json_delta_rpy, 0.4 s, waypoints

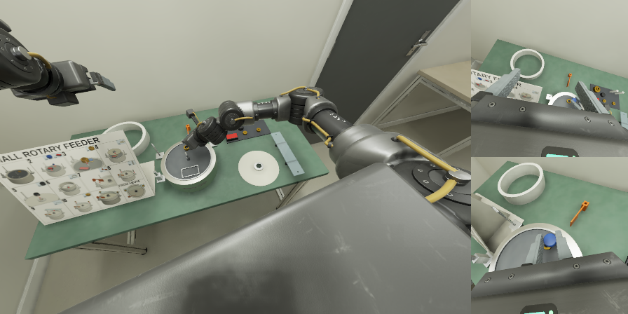R 609 -12 948, 61 45 -65, 59 -81 0, 24. L 603 180 1234, 74 -4 -67, -5 -100 0, 110. Base. Camera 115 -28 1473, 51 -22 -83, -40 -92 0

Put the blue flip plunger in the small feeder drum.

{"right": {"position": {"x": -3.0, "y": 14.6, "z": -16.8}, "rotation": {"roll": 0.4, "pitch": -0.2, "yaw": 1.5}, "grip": 0.00}, "left": {"position": {"x": -0.1, "y": -0.5, "z": 0.0}}}
